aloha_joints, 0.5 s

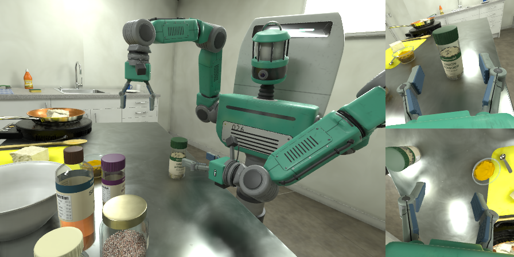R joints 160 -12 -8 84 14 -77 130, 511 -249 238, 0 0 -100, 69 -73 0, 76. L joints 123 14 35 105 68 -54 33, 435 -53 99, -20 -98 -9, -98 20 0, 88. Torso joints 226. Base. Camera 942 285 356, -78 -56 -26, -60 79 9
[2.153, 0.242, 0.614, 1.835, 1.194, -0.946, 0.577, 0.76, 2.789, -0.207, -0.141, 1.470, 0.252, -1.342, 2.266, 0.65, 0.226, 0.000, 0.000, 0.000]

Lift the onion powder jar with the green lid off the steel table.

[2.079, 0.128, 0.687, 1.787, 1.300, -0.876, 0.502, 0.76, 2.787, -0.206, -0.141, 1.469, 0.252, -1.342, 2.266, 0.66, 0.226, 0.000, 0.000, 0.000]
